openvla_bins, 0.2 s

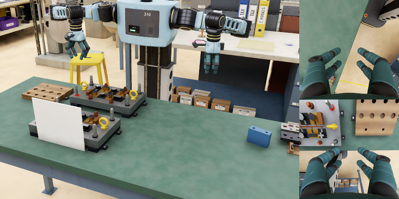R -369 -228 1612, -1 90 44, -93 -17 33, 40, tips 19 -28 131, 19 28 131, -19 28 131, -19 -27 131. L 278 -140 1421, -1 90 44, 7 -44 90, 38, tips 19 27 131, 19 -27 131, -19 -27 131, -19 28 131. Base. Camera 717, 1 -90 -44

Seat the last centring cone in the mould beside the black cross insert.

128 128 128 128 128 128 91 128 128 128 128 128 128 128 128 128 128 128 128 128 128 128 128 128 128 88 128 128 128 128 128 128 128 128 128 128 128 128 128 128 128
